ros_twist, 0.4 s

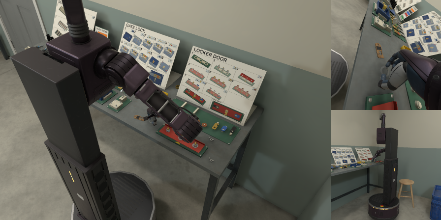R 284 -105 825, 0 0 -100, 49 87 0, 13, tips 14 21 90, 15 57 92, 5 37 55, -8 34 49, -18 33 45. Base. Camera -452 -721 1803, 59 43 -68, 59 -81 0

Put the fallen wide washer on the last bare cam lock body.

twist: {linear: {x: 0.000, y: -0.182, z: 0.064}, angular: {x: 0.00, y: -0.01, z: 0.45}}
gripper: {position: 0.006}
thumb: {thumb_x: 0.001, thumb_y: 0.004, thumb_z: 0.001}
index: {index_x: 0.001, index_y: -0.004, index_z: -0.002}
middle: {middle_x: 0.000, middle_y: 0.000, middle_z: 0.000}
ring: {ring_x: -0.002, ring_y: 0.002, ring_z: -0.002}
little: {little_x: -0.001, little_y: 0.002, little_z: -0.002}
cmd_vel: {linear: {x: 0.000, y: 0.000}, angular: {z: 0.000}}
